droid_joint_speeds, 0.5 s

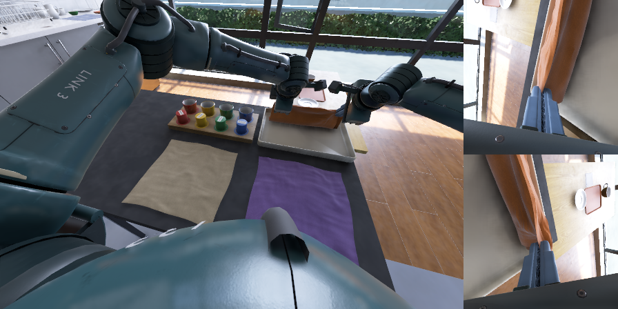R joints 88 45 -87 92 56 -64 -35, 640 -224 872, 66 1 -75, 75 0 66, 2. L joints 108 2 -117 72 73 -57 -10, 641 -27 873, 67 -1 -74, -74 1 -67, 2. Torso joints 252. Base. Head 14 49. Camera 105 19 1177, 64 16 -75, 25 -97 0

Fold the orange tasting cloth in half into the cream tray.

[-0.11, 0.14, -0.03, 0.28, -0.23, 0.03, 0.22, 1.00, 0.00, 0.04, -0.07, 0.30, -0.24, -0.02, 0.34, 1.00, 0.000, 0.000, 0.000, 0.000, 0.00, 0.00]
